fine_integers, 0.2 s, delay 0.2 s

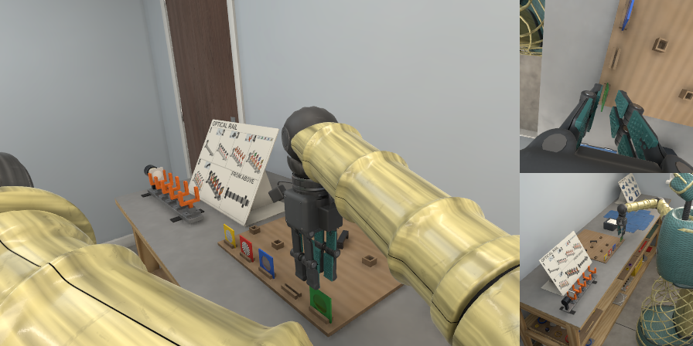R 439 -437 958, 0 0 -100, 89 -46 0, 25. Base. Camera -7 -617 1284, 81 50 -30, 50 -86 -8
43874,-43663,95807,-26840,-16310,31,2500,0,0,0

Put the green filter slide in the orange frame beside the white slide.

43651,-44020,93170,-26654,-16585,32,2499,8,1,4
